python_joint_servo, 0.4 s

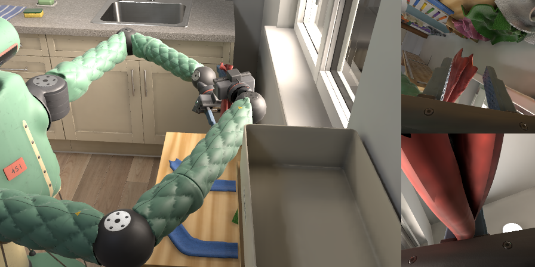R joints 97 8 -85 85 8 48 88, 634 368 392, -59 80 9, -81 -58 -9, 4. L joints 86 91 -83 127 123 -32 157, 645 370 183, 53 -74 -42, 74 65 -20, 44. Torso joints 463. Camera 897 -751 933, -23 79 -56, 96 29 3
right.servo_j([1.696, 0.140, -1.489, 1.487, 0.139, 0.840, 1.537])
right.gripper.move(0.004)
left.servo_j([1.502, 1.581, -1.449, 2.214, 2.147, -0.560, 2.743])
left.gripper.move(0.044)
torso.move(0.463)

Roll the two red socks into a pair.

right.servo_j([1.697, 0.141, -1.490, 1.489, 0.140, 0.839, 1.539])
right.gripper.move(0.003)
left.servo_j([1.475, 1.559, -1.466, 2.208, 2.219, -0.456, 2.646])
